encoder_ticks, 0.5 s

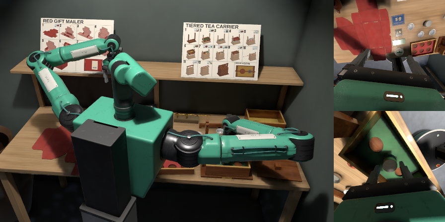R joints 102 72 -121 125 -99 71 -24, 441 -356 861, 1 0 -100, -97 22 -1, 58. L joints 122 57 -89 121 -61 104 -112, 423 251 1182, 0 0 -100, 0 -100 0, 110. Torso joints 611. Base. Camera -713 -457 1868, 78 30 -55, 36 -93 1
3209,2862,666,3466,921,2858,1780,58,3432,2700,1033,3428,1359,3228,770,110,611,0,0,2048

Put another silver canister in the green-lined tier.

3235,2729,690,3350,892,2863,1624,74,3432,2700,1033,3428,1359,3229,770,110,611,0,0,2048
